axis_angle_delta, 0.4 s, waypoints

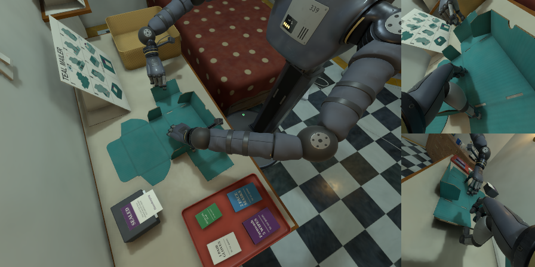R 531 -260 861, 6 24 -97, 22 94 25, 23, tips 17 22 105, 16 77 108, 6 43 74, -10 40 66, -22 39 60. L 572 13 814, 3 -4 -100, -18 98 -5, 96, tips 14 16 121, 21 -106 124, 4 -104 125, -13 -107 122, -28 -104 102. Camera 714 338 1513, -27 -39 -88, -85 52 3

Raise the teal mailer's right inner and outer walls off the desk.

right position: 0.4 1.1 -0.2; rotation: 0.98 0.15 0.14 1.5; gripper: 2.7; thumb: -0.1 -0.4 0.1; index: 0.0 0.0 0.0; middle: 0.0 0.0 0.0; ring: 0.0 0.0 0.0; little: 0.0 0.0 0.0
left position: -0.4 1.0 -2.8; rotation: 0.76 0.64 -0.13 3.0; gripper: 9.1; thumb: 0.0 -0.9 0.2; index: 0.0 0.0 0.0; middle: 0.1 2.0 0.3; ring: 0.0 0.0 0.0; little: 0.0 0.0 0.0
